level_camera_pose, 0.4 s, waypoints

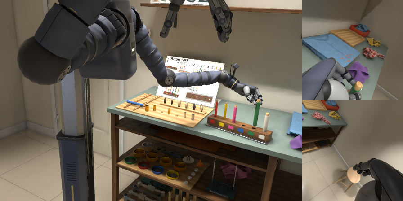R 88 62 598, 0 100 0, 100 0 -9, 96, tips 15 -12 123, 21 106 124, 4 106 125, -13 107 122, -28 104 102. L 538 459 1330, 26 53 -81, -95 -2 -32, 7, tips 15 -31 124, 15 -61 125, 7 -44 65, -10 -42 57, -22 -41 52. Base. Camera 643, 1 33 94, 100 -3 0
R522515400500600500600500491096t500500500i500500500m500500500r500500500l500500500 L634615582526553419405498468007t500500500i500500500m500500500r500500500l500500500 B500500500

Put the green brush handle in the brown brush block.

L634616583526553419405498468000t501492498i501507498
